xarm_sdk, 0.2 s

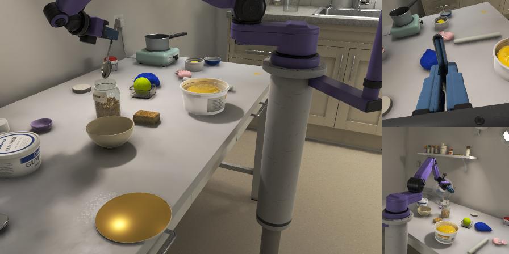R 422 -355 260, -71 -60 -38, -65 76 0, 10. Camera 573 745 462, -32 -84 -43, -94 35 0
arm.set_servo_cartesian([421.8, -354.7, 259.8, 179.5, -67.8, -139.3])
arm.set_gripper_position(92)

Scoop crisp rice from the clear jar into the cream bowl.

arm.set_servo_cartesian([434.0, -345.4, 255.2, 179.8, -76.5, -139.5])
arm.set_gripper_position(0)
